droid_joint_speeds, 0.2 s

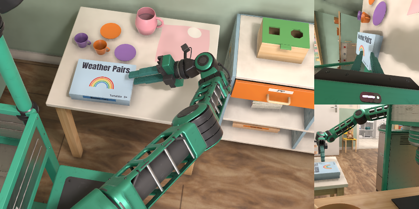R joints -55 98 38 41 -47 72 11, 261 652 68, -90 -3 -44, 44 2 -90, 28. Camera 454 -196 1287, -7 52 -85, 99 16 2

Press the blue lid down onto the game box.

[-0.34, -0.80, -0.92, 0.93, -0.07, -1.03, 0.05, 1.00]
